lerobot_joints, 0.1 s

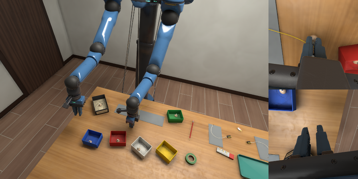R joints -9 55 37 0 -83 168, 743 -109 154, 15 2 -99, 36 -93 3, 18. L joints -2 28 64 0 -92 95, 604 195 30, 1 0 -100, 100 6 1, 7. Torso joints 715. Camera 1126 418 909, -67 -28 -69, -41 91 3
{"right_j1.pos": -9.2, "right_j2.pos": 54.7, "right_j3.pos": 37.4, "right_j4.pos": -0.1, "right_j5.pos": -83.1, "right_j6.pos": 168.0, "right_grip.pos": 19, "left_j1.pos": -2.3, "left_j2.pos": 28.0, "left_j3.pos": 64.4, "left_j4.pos": 0.0, "left_j5.pos": -91.9, "left_j6.pos": 95.5, "left_grip.pos": 8, "t1.pos": 715.5}

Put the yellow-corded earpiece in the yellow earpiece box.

{"right_j1.pos": -9.2, "right_j2.pos": 54.6, "right_j3.pos": 37.6, "right_j4.pos": -0.1, "right_j5.pos": -83.2, "right_j6.pos": 168.1, "right_grip.pos": 19, "left_j1.pos": -2.1, "left_j2.pos": 25.6, "left_j3.pos": 70.6, "left_j4.pos": 0.2, "left_j5.pos": -92.7, "left_j6.pos": 96.7, "left_grip.pos": 5, "t1.pos": 715.5}
